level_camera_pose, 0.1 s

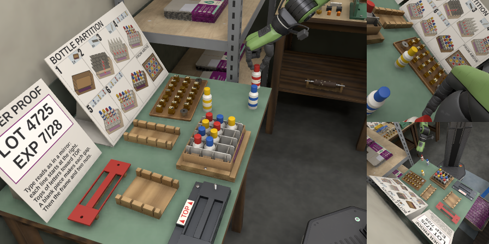R 202 575 998, 1 98 17, -100 0 4, 6, tips 15 31 124, 16 59 126, 7 44 66, -10 41 58. Base. Camera 688, -3 62 78, 100 5 0
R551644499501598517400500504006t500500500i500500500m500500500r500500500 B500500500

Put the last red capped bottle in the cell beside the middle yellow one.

R549634496502598518401500512000t501511497i502489496m500500497r500501498
